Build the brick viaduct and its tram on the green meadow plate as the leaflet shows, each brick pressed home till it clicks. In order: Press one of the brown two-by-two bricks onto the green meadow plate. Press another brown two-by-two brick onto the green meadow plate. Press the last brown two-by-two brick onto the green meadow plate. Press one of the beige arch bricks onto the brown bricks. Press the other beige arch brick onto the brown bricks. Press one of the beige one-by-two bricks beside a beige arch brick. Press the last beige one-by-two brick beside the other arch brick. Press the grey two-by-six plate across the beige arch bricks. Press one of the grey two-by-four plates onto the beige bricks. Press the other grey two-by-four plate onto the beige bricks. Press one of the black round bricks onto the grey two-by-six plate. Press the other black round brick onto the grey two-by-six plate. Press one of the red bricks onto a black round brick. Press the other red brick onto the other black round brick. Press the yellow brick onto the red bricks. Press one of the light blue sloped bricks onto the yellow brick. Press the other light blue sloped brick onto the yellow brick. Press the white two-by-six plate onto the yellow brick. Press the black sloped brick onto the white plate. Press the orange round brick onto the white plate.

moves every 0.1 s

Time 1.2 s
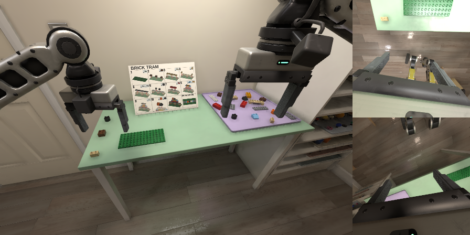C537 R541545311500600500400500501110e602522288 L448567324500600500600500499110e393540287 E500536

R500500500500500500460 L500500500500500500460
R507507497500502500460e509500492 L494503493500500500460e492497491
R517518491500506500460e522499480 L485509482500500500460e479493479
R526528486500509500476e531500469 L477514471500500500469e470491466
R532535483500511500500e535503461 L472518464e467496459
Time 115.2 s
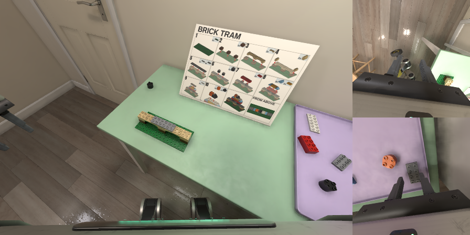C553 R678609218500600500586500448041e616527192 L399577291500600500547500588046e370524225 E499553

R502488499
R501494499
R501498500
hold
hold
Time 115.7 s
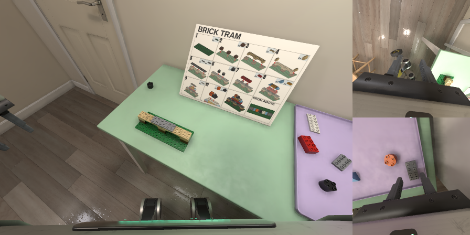C553 R679605218500600500586500448046e616526192 L399577291500600500547500588046e370524225 E499553

hold
R501502500
R502505500
R503509500
R503512499
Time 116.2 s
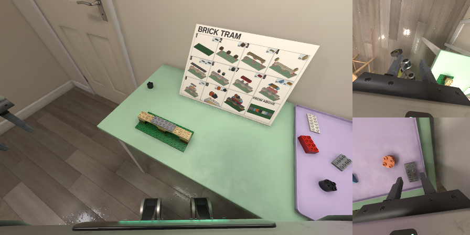C553 R680608218500600500586500448046e617527193 L399577291500600500547500588046e370524225 E499553

R501516499
R500519500
R501517500
R500512500
R500505500
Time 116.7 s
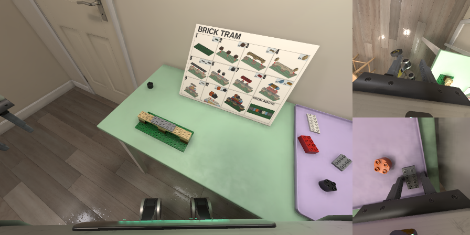C553 R680616218500600500586500448046e618531195 L399577291500600500547500588046e370524225 E499553

hold
R500500500
hold
R500500500500500500460
R500500500500500500460
R500500500500500500469
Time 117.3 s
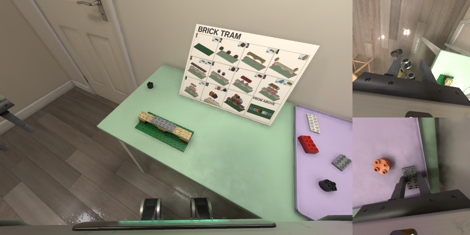C553 R680616218500600500586500448031e618531195 L399577291500600500547500588046e370524225 E499553

hold
R500497500e499503498
R500484500
R498471502500499500500
R487468513500495500500
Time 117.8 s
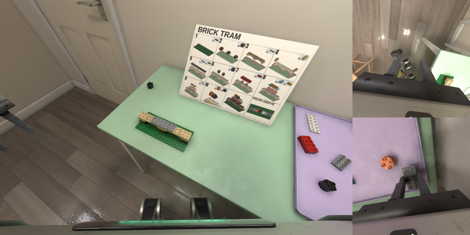C553 R679607219500600500586500449031e617528193 L399578291500600500547500588046e370524225 E499553

R475474526500490500500
R466484535500488500500
R463493539500488501500e495491495
R462497540500488501500
R462497540500488501500
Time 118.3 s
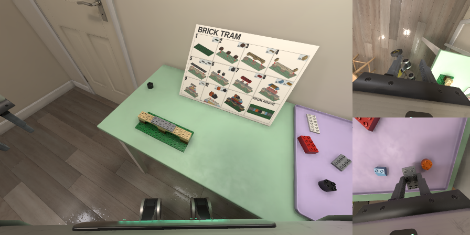C553 R660601239500600500595500470031e614520190 L399578291500600500547500588046e370524225 E499553

R461496540500487500500
R461497540501487500500e505498508
R461497540501488501500e507501510
R462497540500488501500e510502514
R461497539500488500500e512503519
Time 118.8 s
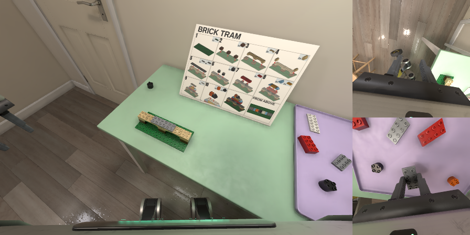C553 R639599260500600500600500493031e617519195 L399577291500600500547500588046e370524225 E499553

R460497538500488500500e513504522
R458497536500487501500e513504523
R457497534500487501500e513506526
R455498532500488500500e513509529
R454498531500488500500
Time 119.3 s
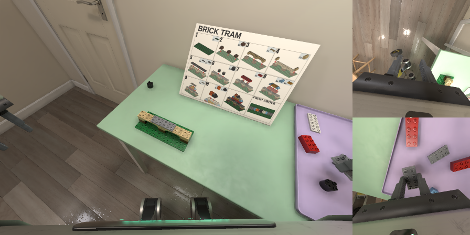C553 R615597279500600500599500517031e624521209 L399577291500600500547500588046e370524225 E499553

R453498530500488500500
R452498528500488500500
R451498525500488501500
R450499523500487501500
R449499520501487500500
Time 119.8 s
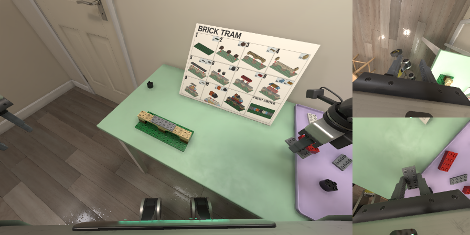C553 R589596293500600500592500539031e629528233 L399577291500600500547500588046e370524225 E499553

R448499518501488500500e497515553
R447499517500488500500e492514556
R447499515500488500500e486514557
R447500513500488501500e479515556
R446500511500488501500e474514555
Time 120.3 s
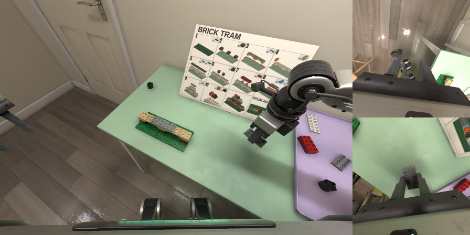C553 R560596302500600500581500559031e624538263 L399578291500600500547500588046e370524225 E499553

R445500510500487500500e469510555
R445500510500487500500e464509552
R446499510500488500500
R445500509500488501500
R445500509501488501500
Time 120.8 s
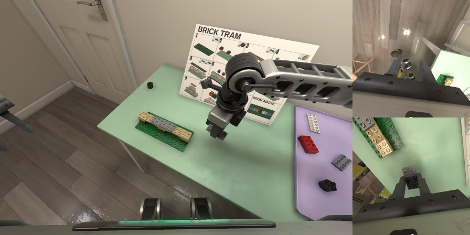C553 R530596307500600499564500577031e603543290 L399577291500600500547500588046e370524225 E499553

R446500509501488501500
R448501509500488500500
R453503508500489500500
R466508506500492501500
R481512503500495501500
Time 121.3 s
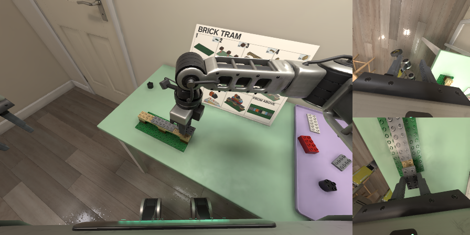C553 R506599311500600499549500587031e579545304 L399577291500600500547500588046e370524225 E499553

R492511501
R498506501501499500500
R500503500
hold
hold
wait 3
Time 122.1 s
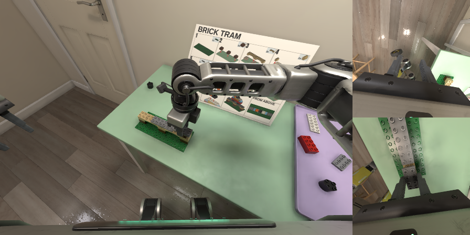C553 R505601311500600500548500588031e577547304 L399577291500600500547500588046e370524225 E499553

hold
R500505501
R500510501500500501500
R499508500
R499504500
